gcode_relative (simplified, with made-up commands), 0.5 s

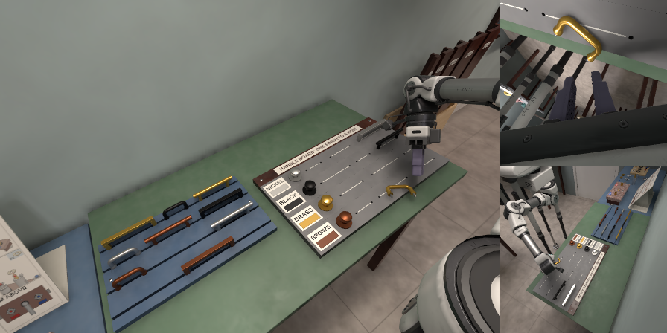R 475 -398 90, -52 38 -76, 16 -84 -52, 22. Base. Camera 310 203 613, 63 -32 -71, -53 -85 -8

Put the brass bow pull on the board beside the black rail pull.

G91 G1 X-1.2 Y0.1 Z-15.4 A-21.9 B10.6 C-27.5 S22.0
